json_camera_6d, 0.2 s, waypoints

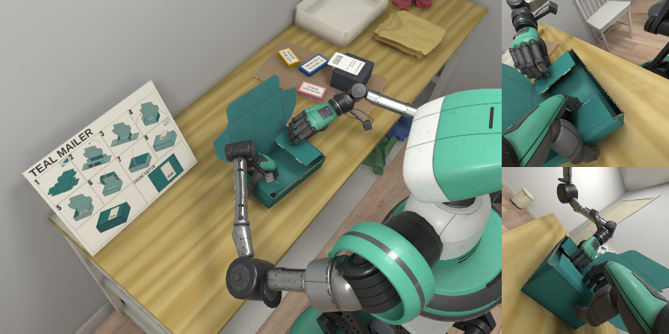R 155 -86 1400, -55 53 64, -64 22 -74, 43, tips 15 21 124, 21 81 125, 4 76 125, -12 73 121, -28 75 109. L 30 57 1349, -15 68 72, -74 41 -54, 61, tips 15 -8 124, 21 -85 125, 4 -83 125, -13 -80 121, -27 -87 109. Base. Camera 1149, 1 -59 -81
{"right": {"position": [0.155, -0.086, 1.400], "rotation": [0.532, 0.817, -0.220, -0.641, 0.219, -0.736], "gripper": 0.043, "thumb": [0.015, 0.021, 0.124], "index": [0.021, 0.081, 0.125], "middle": [0.004, 0.076, 0.125], "ring": [-0.012, 0.073, 0.121], "little": [-0.028, 0.075, 0.109]}, "left": {"position": [0.030, 0.057, 1.349], "rotation": [0.662, 0.607, -0.441, -0.735, 0.409, -0.540], "gripper": 0.061, "thumb": [0.015, -0.008, 0.124], "index": [0.021, -0.085, 0.125], "middle": [0.004, -0.083, 0.125], "ring": [-0.013, -0.080, 0.121], "little": [-0.027, -0.087, 0.109]}, "base": [0.000, 0.000, 0.000]}

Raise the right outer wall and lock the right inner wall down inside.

{"right": {"position": [0.149, -0.081, 1.416], "rotation": [0.539, 0.833, -0.126, -0.704, 0.363, -0.610], "gripper": 0.039, "thumb": [0.015, 0.023, 0.124], "index": [0.021, 0.081, 0.125], "middle": [0.004, 0.076, 0.125], "ring": [-0.012, 0.068, 0.121], "little": [-0.028, 0.069, 0.109]}, "left": {"position": [0.027, 0.063, 1.356], "rotation": [0.662, 0.607, -0.439, -0.731, 0.393, -0.558], "gripper": 0.061, "thumb": [0.015, -0.010, 0.124], "index": [0.020, -0.086, 0.125], "middle": [0.004, -0.084, 0.125], "ring": [-0.013, -0.080, 0.121], "little": [-0.027, -0.087, 0.109]}, "base": [0.000, 0.000, 0.000]}
